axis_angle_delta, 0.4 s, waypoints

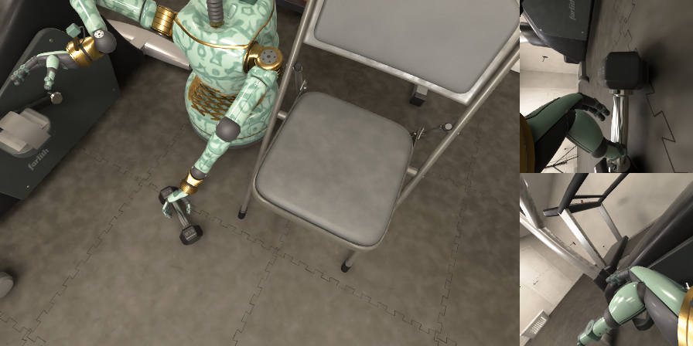R 478 -269 525, 99 16 -5, 15 -98 -11, 81, tips 13 -10 103, 18 89 104, 3 90 105. L 524 61 54, 49 30 -82, -60 80 -6, 52, tips 13 -7 105, 18 -72 105, 4 -72 105. Camera 665 430 1074, -38 -16 -91, -45 89 4

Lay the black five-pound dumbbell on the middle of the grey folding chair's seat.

right position: 0.0 0.0 0.0; rotation: -0.52 -0.84 -0.16 0.1
left position: 0.0 -0.1 -0.6; rotation: 0.36 -0.85 0.38 0.2; gripper: 5.3; thumb: 0.0 0.0 0.0; index: 0.0 -0.1 0.0; middle: 0.0 0.0 0.0
